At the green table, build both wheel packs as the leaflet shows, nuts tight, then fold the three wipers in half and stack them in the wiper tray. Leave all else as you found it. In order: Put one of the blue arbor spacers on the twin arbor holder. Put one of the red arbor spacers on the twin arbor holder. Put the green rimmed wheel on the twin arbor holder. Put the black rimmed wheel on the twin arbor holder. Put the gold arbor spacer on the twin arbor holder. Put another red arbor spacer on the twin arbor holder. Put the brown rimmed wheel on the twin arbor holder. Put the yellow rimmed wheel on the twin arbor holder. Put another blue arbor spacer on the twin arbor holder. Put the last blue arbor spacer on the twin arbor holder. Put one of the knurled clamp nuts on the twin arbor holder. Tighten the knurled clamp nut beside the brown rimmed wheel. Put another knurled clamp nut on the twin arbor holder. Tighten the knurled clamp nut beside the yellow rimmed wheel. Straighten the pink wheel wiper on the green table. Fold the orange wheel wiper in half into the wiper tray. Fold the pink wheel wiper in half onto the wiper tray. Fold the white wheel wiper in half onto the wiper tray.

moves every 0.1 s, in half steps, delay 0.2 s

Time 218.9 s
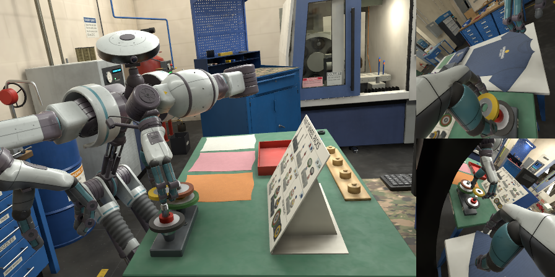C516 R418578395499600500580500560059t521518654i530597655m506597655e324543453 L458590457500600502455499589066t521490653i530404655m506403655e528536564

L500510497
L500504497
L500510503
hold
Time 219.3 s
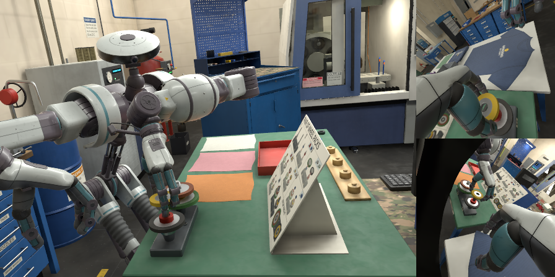C516 R418577395500600500580500560059t521518654i530597655m506597655e324544453 L458593457500600501455499589066t521490653i530404655m506403655e528537564

hold
hold
hold
L497500500
L494500500
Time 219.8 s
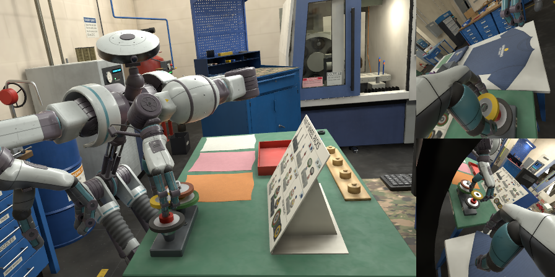C516 R418577395500600500580500560059t521518654i530597655m506597655e324544453 L458595457500600501455499589066t521490653i530404655m506403655e528538564

L494502500
L497504500
L500506500t502484499i499510499m501507498
L500506500
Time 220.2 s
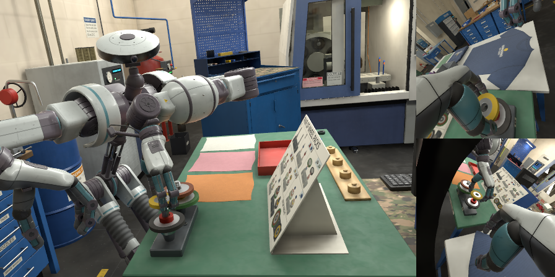C516 R418577395500600500580500560059t521518654i530597655m506597655e324544453 L457595457500600501455499589066t521490653i530404655m506403655e528538564

L500506500
L500508500
L500508500
L500510500
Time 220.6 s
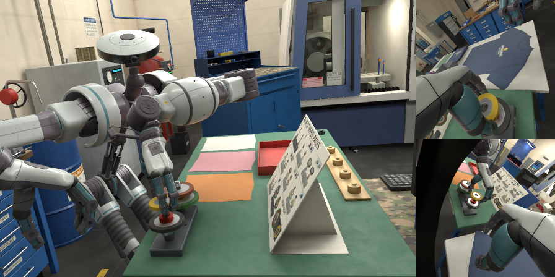C516 R418577395500600500580500560059t521518654i530597655m506597655e324544453 L457596457500600501455499589066t522490653i529404655m506403654e528539564

L499512501
L499514501
L497514500
L497512500
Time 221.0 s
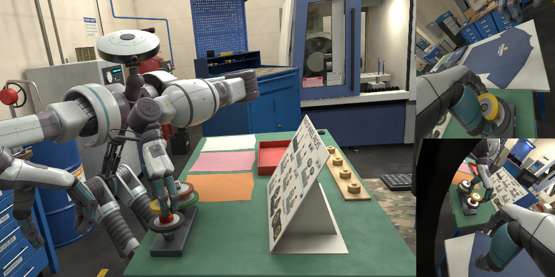C516 R418577396499600500580501560059t521518654i530597655m506597655e324544453 L458598457500600501455499589066t522490653i529404655m506403654e528540564

L497512500
L497512500
L497512500e500500500
L497512500
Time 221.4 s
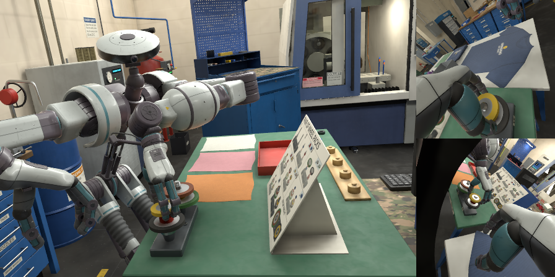C516 R418577396499600500580500560059t521518654i530597655m506597655e324544453 L458601457500600501455499589066t521490653i529404655m506403654e528542564

L497510500
L497512500
L497510500
L497510500
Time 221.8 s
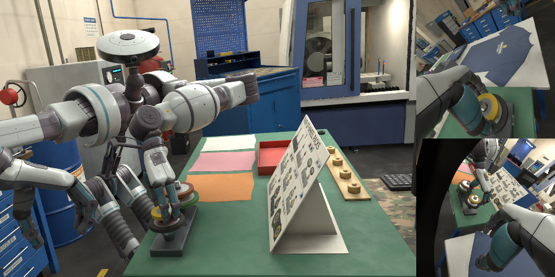C516 R418577395500600500580500560059t521518654i530597655m506597655e324544453 L458603457500600501455499589066t521490653i529404655m506403654e528543563

hold
hold
hold
L497502500t501488500i500507499m500505499
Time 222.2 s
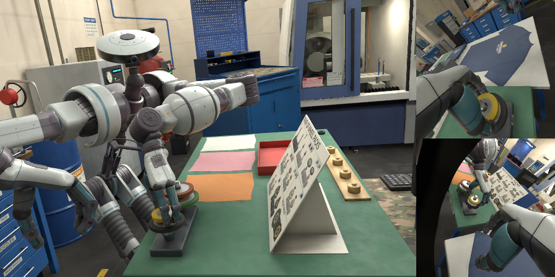C516 R418577395500600500580500560059t521518654i530597655m506597655e324544453 L458605457500600501455499589066t521490653i529404655m506403654e528544563

Lt500496500i500503500m500502500
Lt500501500i500499500m500499500
hold
Lt501501500i500499500m500499500
Li500499500
Lt500503500i500497500m500497500
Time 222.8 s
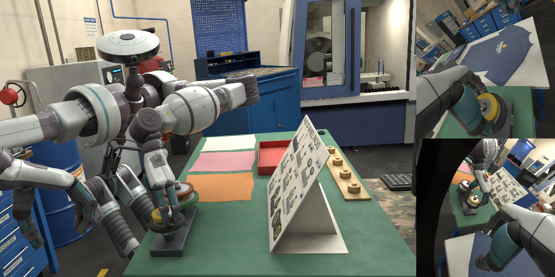C516 R418577395500600500580500560059t521518654i530597655m506597655e324544453 L457605457500600501455499589069t521491653i529402655m506401654e528544563

Lt500505500i500492500m500491500
Lt500507500i500488500m500487500
Lt500508500i500487500m500488500
Lt500505500i500492500m500494500
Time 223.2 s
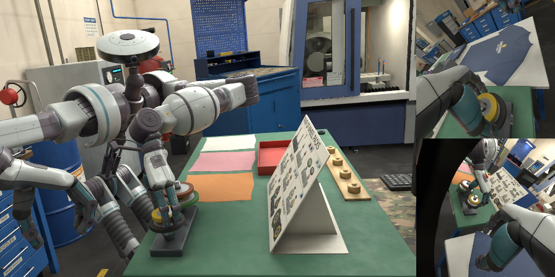C516 R418577395500600500580500560059t521518654i530597655m506597655e324544453 L457605457500600501455499589079t521495653i530396655m506394654e528544563

Lt500501500
Lt500498500
hold
Lt500498500
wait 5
L500490500
L500478500
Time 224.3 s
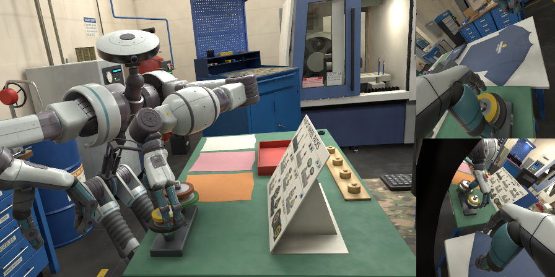C516 R418577395500600500580500560059t521518654i530597655m506597655e324544453 L457605457500600501455499589092t521498653i530386655m506386654e528544563

L500462500
L500452500e499472501
L503444503e502464507
L506442508e506464514
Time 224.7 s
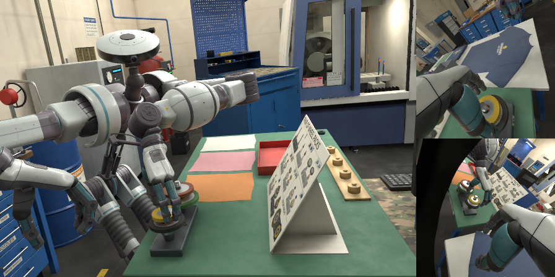C516 R418577395500600500580500560059t521518654i530597655m506597655e324544453 L457600457500600501455499589092t521498653i530386655m506386654e528542563

Re500494500 L514446518
L520460529e520480526
L528480541500498500500e530486535
L534476546500496500500
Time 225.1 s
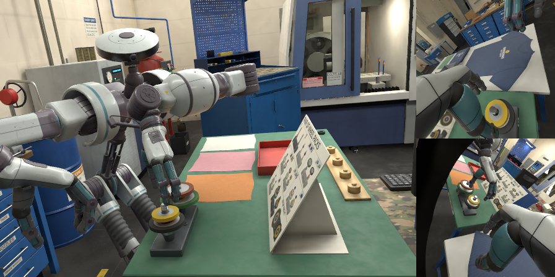C516 R418577396500600500580500560059t521518654i530597655m506597655e324542453 L459589460500600501455499590092t521498653i530386655m506386654e529535566

L539490556
L540492557500498500500
L542496558500498500500e539496556
L542496558e536490559
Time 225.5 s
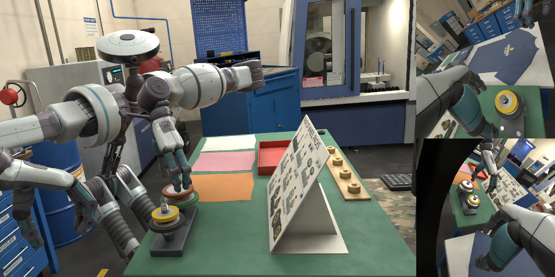C516 R418577395500600500580500560059t521518654i530597655m506597655e324544453 L466585470500600500454500589092t521498653i530386655m506386654e536533574

L540494557503498500500
L539496559503496500500
L537494552
L532496545
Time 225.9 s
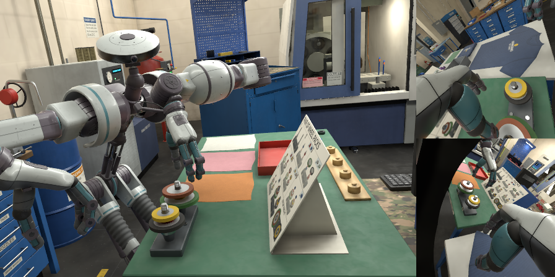C516 R418577396500600500580500560059t521518654i530597655m506597655e324544453 L475584482500600500452500588092t521498653i530386655m506386654e544532587

L523496534
L517496523500498500500
L509498511
hold
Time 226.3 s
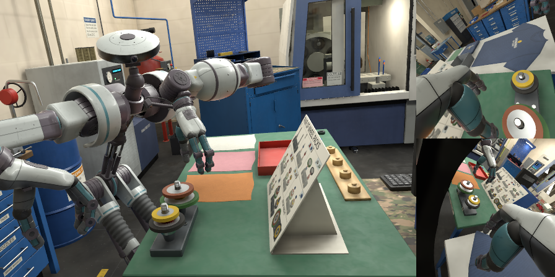C516 R418577396500600500580500560059t521518654i530597655m506597655e324544453 L481583491500600500451500587092t521498653i530386655m506386654e549533597

hold
hold
Li500499500m500501500
Lt500504500i498495500m500516496
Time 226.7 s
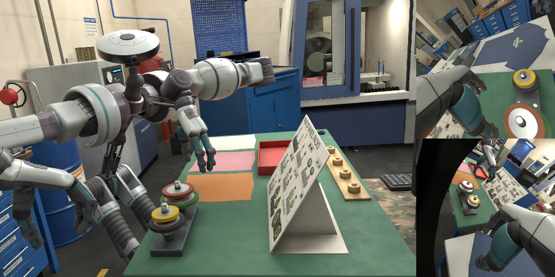C516 R418577395500600500580500560059t521518654i530597655m506597655e324544453 L481583492500600500451500587092t521498653i530386655m506386654e550533599

Lt500509500i495490499m501543479
Lt500513499i493489498m502551456
Lt500511499i494491498m502537446
hold
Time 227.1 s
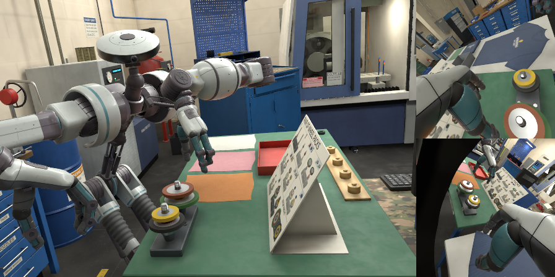C516 R418577395500600500580500560059t521518654i530597655m506597655e324544453 L481583492500600500451500587086t521505653i526378654m506420640e550533599

hold
hold
hold
hold
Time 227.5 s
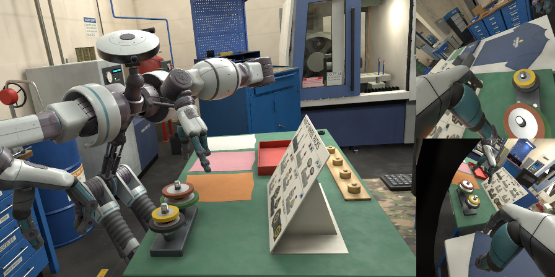C516 R418577395500600500580500560059t521518654i530597655m506597655e324544453 L481583492500600500451500587085t521514652i521371653m508445594e550533599

L506500511t500496501i500504501e502496510
L515502522500498500500e510496525
L528502538t500499500i500501500e518498546
L536502550501496501500t500499501i500501501
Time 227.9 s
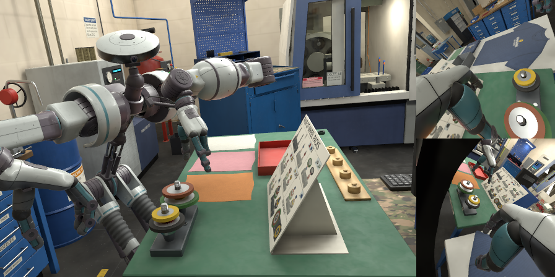C516 R418578395500600500580500560059t521518654i530597655m506597655e324544453 L482583493500600500451500587082t521511652i521373653m508445594e550533599

L543504563501494501500t500500501i500500501
L549506568500494500500t500498501i500502501
L552504571500494500500e525506586
L551504572501494499500t500497500e521500588
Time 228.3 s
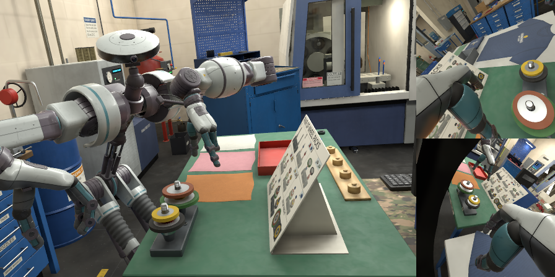C516 R418577395500600500580500560059t521518654i530597655m506597655e324544453 L490584504500600500448500585080t521510653i521374654m508445594e554534611

L551504572503494500500t500499500i500502500e518502591
L551504572501494501500t500496501i500506502m500500498e513508594
L552504571500494500500t500498500i500502500m500500499e510510597
L552504571500494500500t500498500i500501500e504510595
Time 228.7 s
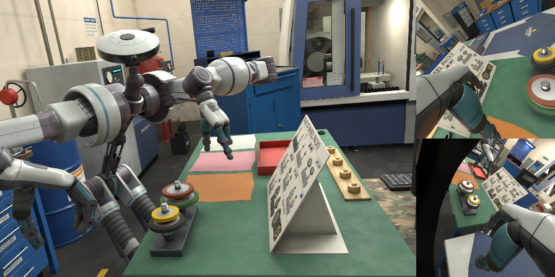C516 R418577395500600500580500560059t521518654i530597655m506597655e324544453 L500585519500600500444500583076t521507653i521378655m508445593e558535630

L551504572503494500500t500495501i500504501m501500498e503510599
L551504572503494500500t500500499i500501500m500500501e499512601
L552504571501494499500t500498499i500502499e495514602
L549506571500494500500t500499499e488510601
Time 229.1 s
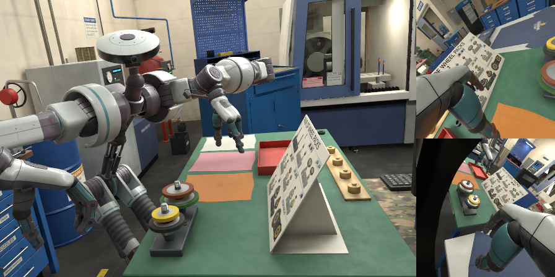C516 R418577395500600500580500560059t521518654i530597655m506597655e324544453 L511585535500600500441500580069t521503654i522381656m509445591e560538651

L552504571500494500500t500496500i500502499
L551504572500494500500t500496500i500503500m500500499
L551504572501494501500t500491501i500508501m500500497
L551504572503494500500t500498500i500503500m501500500
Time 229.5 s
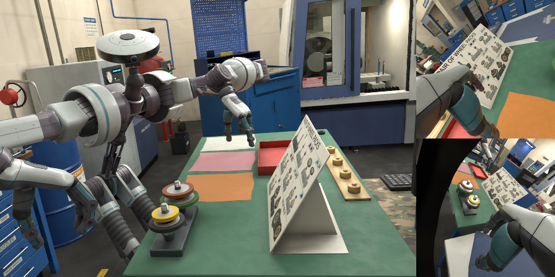C516 R418577395500600500580500560059t521518654i530597655m506597655e324544453 L522586549500600500437500578065t521500653i522384654m508445593e557540672

L552504571501494499500m500500501e464506594
L552506571500494500500t500497500i500503500m500501500
L552506571500494500500t500500499i500501500m500500501
L554508569500494500500t500497500i500504500
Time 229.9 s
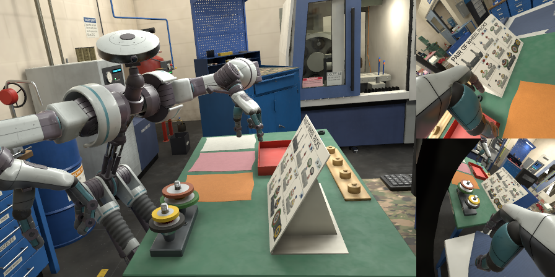C516 R418577395500600500580500560059t521518654i530597655m506597655e324544453 L532587564500600500434500575060t521497653i522388655m508445593e550544693

L555506568501494499500t500499500i500501500m500500501
L555508568501492499500t500494500i500506500m500500498
L556510566500492500500t500497500i500502500m500500499
L558510567500492500500i500502500
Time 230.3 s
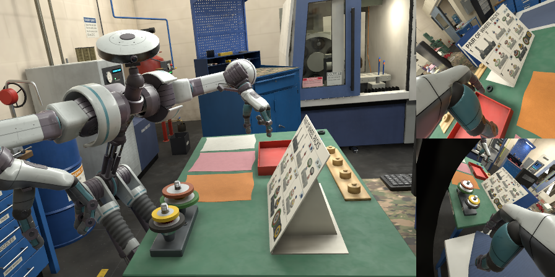C516 R418577396500600500580500560059t521518654i530597655m506597655e324544453 L543589579500600500431500572055t522494653i522392655m509446593e541547711

L559510566500492500500t500493500i500507500m500500499
L559512566501490499500t500497500i500503498m500500501
L559514563501490499500t500497499i500501500
L560514562500490500500t500497500i500502499m500500499
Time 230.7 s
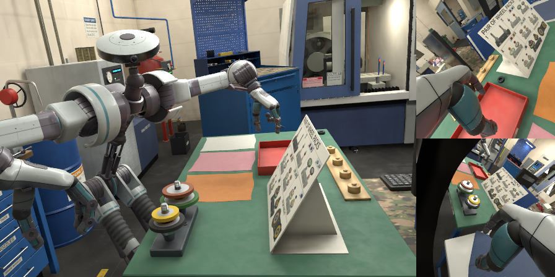C516 R418577396500600500580500560059t521518654i530597655m506597655e324544453 L555591593500600500427500568045t522488653i522398655m509446592e530549725

L560512562500492500500t500501499i500500497m500500501
L560512564500492500500t500499496i500502494m500500501
L560512564501490499500t500498498i499499500m500500501
L559512563501490499500t500495500i500504501m500500497
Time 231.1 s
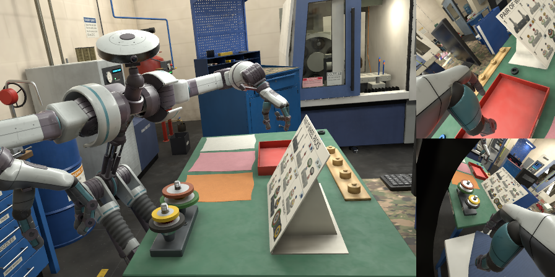C516 R418577395500600500580500560059t521518654i530597655m506597655e324544453 L568593606500600500423500563043t522486652i522400652m509446593e521551734

L559512563500492500500t500501499i501502495m500500499
L559514563500492500500t500499494i501502492m500500501
Re499500499 L560514564501490499500t501499493i501500493e474508520
L559514563501490499500t501497491i501501495
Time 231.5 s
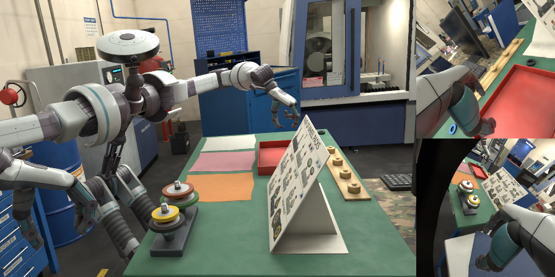C516 R418577395500600500580500560059t521518654i530597655m506597655e324544453 L580596620499600500419499558039t522484650i522403648m509446591e514551740

L559512563500492500500t500498499i500502499m500500499
L559512563500492500500t500495499i501505498m500500497
L560514564500490497500t501498495i501501497m500500501
L560516562501490499500t500498498i500501500m500500501
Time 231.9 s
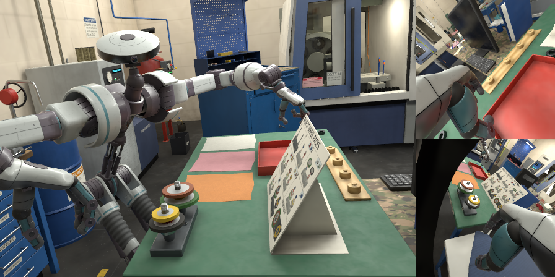C516 R418577395500600500580500560059t521518654i530597655m506597655e324544453 L592599633499600500415499553035t523481643i523405642m509446592e509552744

L560518556501492499500t500502498i500498498
L560522553501492499500t501499494i501501495
L562530550500492497500t500499499i500501500
L562532547500492497500t500495499i500504500m500500497
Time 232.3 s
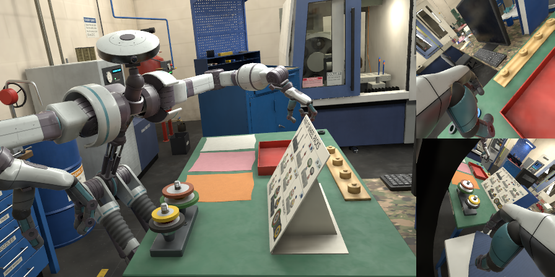C516 R418577396500600500580500560059t521518654i530597655m506597655e324544453 L605602646500600501412499548032t523479640i524406639m509446593e507551745

L562536542498492496500t500499497i500501498m500500501
L560540538498494496500t500499499i500501498m500501500
L556542531498496496500t501502498i500498498m500500502
L550540525500496497500t501500500i500500499
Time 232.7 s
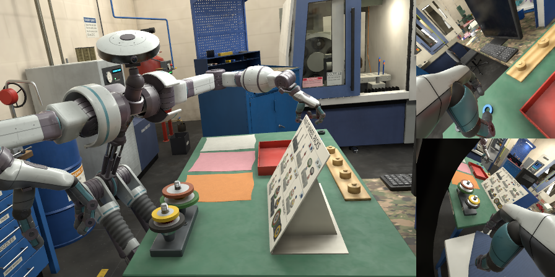C516 R418577396500600500580500560059t521518654i530597655m506597655e324544453 L618609655501600500410501543027t523475635i524409637m509446592e508551744

L538532518500496497500t501497499i501503499m500500498
L525522511t500500499i500500499m500499500
L512510505500498497500t500501498m500500501
L504502501m500500501
